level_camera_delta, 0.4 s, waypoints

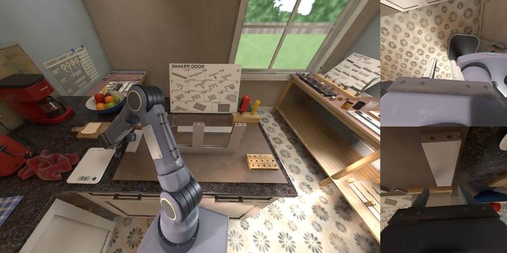R -364 601 521, 0 71 71, -100 1 -1, 73. L -313 468 -332, 0 100 0, 28 0 96, 36. Base. Head -73 45. Camera 1594, 0 70 71, 100 0 0

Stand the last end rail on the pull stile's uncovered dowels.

R498553503500504502500 L500500500500500500500
